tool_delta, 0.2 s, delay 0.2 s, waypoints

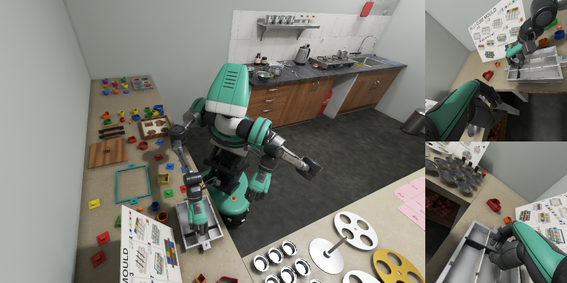R 12 812 393, 7 99 -9, 24 -10 -97, 12, tips 15 33 125, 24 60 125, 6 60 126, -10 40 62, -21 39 58. L 213 693 484, 0 100 1, 51 -1 86, 11, tips 15 -34 124, 24 -60 126, 6 -60 126, -10 -40 66, -21 -39 60. Base. Camera 854, 4 64 77, 100 -7 0

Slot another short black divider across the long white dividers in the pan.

R493489480500500500501t500500500i500500500m500500500r500500502l500500500 L500500500501500499500t500500500i500499500m500500500l500500500 B500500500
